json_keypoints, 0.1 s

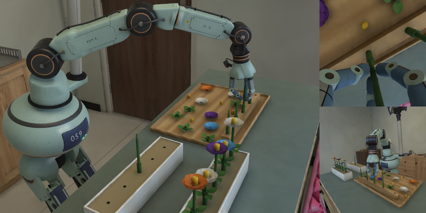R 614 353 107, 13 8 -99, 87 47 15, 10, tips 0 -14 146, 12 7 147, -11 6 147. Base. Camera 911 -841 699, -43 77 -46, 88 48 -3
{"arm": {"points": [598.4, 343.4, 225.4, 600.6, 345.5, 104.5, 627.1, 359.9, 109.0], "thumb": [0.0, -13.5, 146.5], "index": [11.6, 6.6, 147.0], "middle": [-11.1, 6.5, 147.0]}, "base": [0.0, 0.0, 0.000]}

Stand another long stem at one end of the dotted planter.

{"arm": {"points": [598.3, 343.3, 225.8, 603.3, 347.0, 105.4, 624.0, 358.2, 108.9], "thumb": [0.0, -11.5, 145.5], "index": [8.6, 4.6, 145.0], "middle": [-8.1, 4.5, 145.0]}, "base": [-0.1, 0.1, 0.000]}
